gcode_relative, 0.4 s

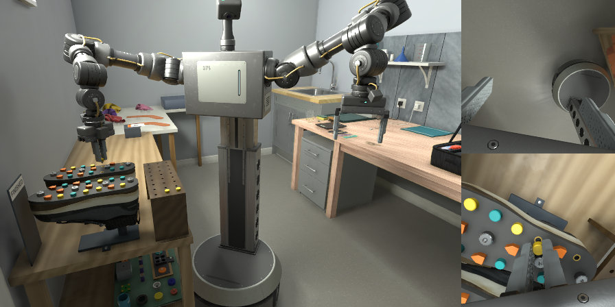R 511 -321 221, 0 0 -100, -98 18 0, 12. L 366 516 328, 0 0 -100, 0 -100 0, 110. Base. Camera 1236 421 569, -89 -31 -34, -33 95 -1

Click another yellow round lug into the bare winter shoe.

T1 G91 G1 X1.1 Y-0.3 Z-15.4 A0.0 B0.0 C0.0 S0.0
